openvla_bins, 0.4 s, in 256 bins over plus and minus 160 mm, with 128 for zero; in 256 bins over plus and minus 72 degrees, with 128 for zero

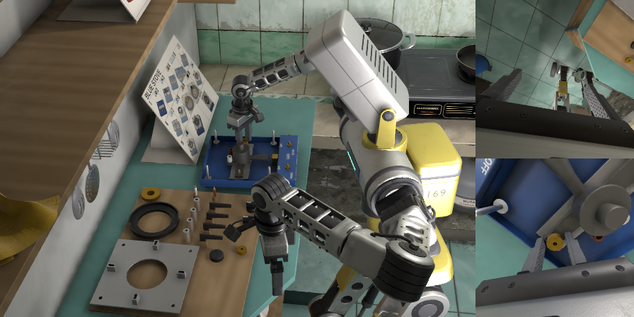R 21 -60 2190, 5 79 61, -61 50 -61, 36. L 74 230 1369, 5 79 61, -11 -60 79, 110. Base. Camera 1338, -5 -79 -61

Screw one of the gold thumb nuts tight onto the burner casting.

128 128 128 128 127 127 44 128 128 128 128 128 128 255 128 128 128
